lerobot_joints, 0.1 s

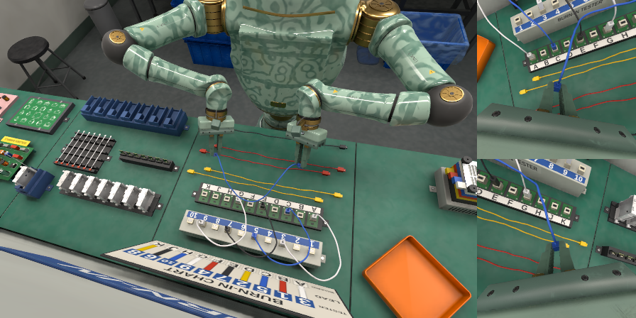R joints 108 41 -124 138 70 -88 102, 411 -169 116, 51 -1 -86, 46 -84 28, 12. L joints 96 34 -107 136 82 -108 110, 402 117 131, 51 3 -86, -45 -85 -29, 12. Torso joints 344. Base. Camera 812 88 818, -47 -21 -86, -26 96 -9
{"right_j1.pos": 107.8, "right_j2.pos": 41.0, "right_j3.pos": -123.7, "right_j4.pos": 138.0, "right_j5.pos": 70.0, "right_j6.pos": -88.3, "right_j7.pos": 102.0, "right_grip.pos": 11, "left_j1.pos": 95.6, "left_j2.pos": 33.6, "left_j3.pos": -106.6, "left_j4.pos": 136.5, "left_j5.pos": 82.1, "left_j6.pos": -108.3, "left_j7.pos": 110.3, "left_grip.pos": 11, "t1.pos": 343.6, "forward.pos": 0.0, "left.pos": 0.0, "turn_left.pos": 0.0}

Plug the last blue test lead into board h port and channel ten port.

{"right_j1.pos": 100.9, "right_j2.pos": 45.4, "right_j3.pos": -122.2, "right_j4.pos": 136.6, "right_j5.pos": 53.6, "right_j6.pos": -89.0, "right_j7.pos": 114.8, "right_grip.pos": 0, "left_j1.pos": 92.3, "left_j2.pos": 27.7, "left_j3.pos": -107.0, "left_j4.pos": 134.1, "left_j5.pos": 72.8, "left_j6.pos": -113.7, "left_j7.pos": 129.5, "left_grip.pos": 0, "t1.pos": 343.6, "forward.pos": 0.0, "left.pos": 0.0, "turn_left.pos": 0.0}
